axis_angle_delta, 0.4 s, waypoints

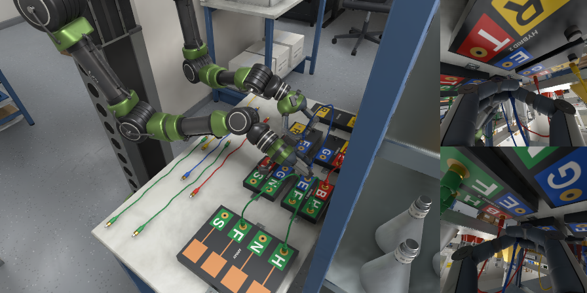R 711 -8 67, 60 44 -66, -73 65 -23, 0, tips 0 -5 127, 12 -3 129, -12 14 131. L 638 104 66, 64 -37 -67, 65 72 23, 0, tips 0 6 128, 12 -1 128, -12 -13 131. Base. Camera 878 -567 689, -48 55 -69, 79 61 -7

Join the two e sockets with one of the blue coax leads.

right position: 0.0 0.0 -0.2; rotation: 0.68 -0.48 -0.55 0.8; thumb: 0.0 0.8 -0.4; index: 0.0 -0.4 -0.3; middle: 0.0 -1.1 -0.6
left position: 0.2 0.0 -0.2; rotation: -0.79 -0.55 0.27 0.9; thumb: 0.0 -0.4 -0.1; index: 0.0 0.2 -0.1; middle: 0.0 1.4 -1.1
base: -0.1 -0.1 0.0
